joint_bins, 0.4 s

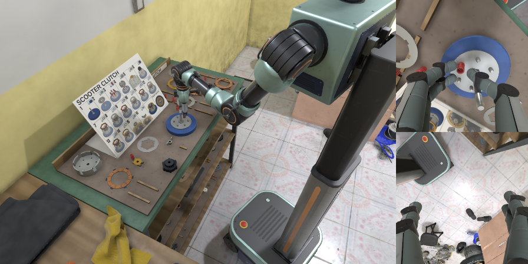R joints -21 20 136 20 -113 45, 286 -277 158, 0 0 -100, 87 -50 0, 126, tips 0 -75 146, 12 74 147, -12 74 147. L joints 22 -5 74 -3 -94 -34, 549 191 79, 4 -3 -100, -81 58 -5, 15, tips 0 16 145, 12 -16 147, -12 -16 147. Torso joints 891. Base. Camera -224 815 940, 52 -48 -71, -69 -73 -1

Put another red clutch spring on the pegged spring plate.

128 127 128 127 127 127 255 128 128 128 128 128 128 128 128 128 122 136 169 136 92 112 30 128 128 128 128 128 128 128 128 128 128 128 128 128
